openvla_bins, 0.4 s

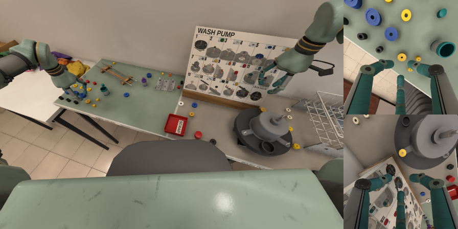R 414 -122 484, 0 53 85, -96 23 -14, 45, tips 0 -30 147, 26 15 146, -26 15 146. L -508 -108 635, 0 53 85, 58 -69 43, 36, tips 0 26 146, 22 -13 147, -22 -13 146. Base. Camera 555, 0 -53 -85

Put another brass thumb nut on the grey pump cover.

128 128 128 128 128 128 80 128 128 128 128 128 128 128 128 128 128 134 143 128 128 128 64 128 128 128 128 128 128 128 128 128 128 128 128
